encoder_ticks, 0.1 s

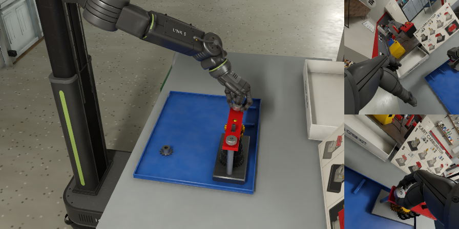R joints 83 54 -114 85 47 -41 73, 598 -338 148, -1 0 -100, 97 -23 -1, 20, tips 9 23 104, 21 54 105, 5 56 105, -8 36 47, -18 35 43. L joints 135 -1 -112 88 -81 68 -95, 500 -100 486, 0 0 -100, -100 0 0, 81, tips 13 10 103, 18 -89 104, 3 -90 105, -11 -90 102, -24 -88 86. Torso joints 887. Base. Camera 643 -1302 797, -20 79 -58, 98 22 -4
2993,2658,755,3018,2581,1581,2880,20,9,23,104,21,54,105,5,56,105,-8,36,47,-18,35,43,3584,2042,768,3047,1132,2822,966,81,13,10,103,18,-89,104,3,-90,105,-11,-90,102,-24,-88,86,887,0,0,2048

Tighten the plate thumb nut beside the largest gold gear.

2978,2642,780,3022,2551,1485,3001,4,17,45,96,18,44,101,4,45,101,-8,36,47,-18,34,44,3584,2040,769,3046,1132,2823,966,81,13,10,103,18,-89,104,3,-90,105,-11,-90,102,-24,-88,86,887,0,0,2048
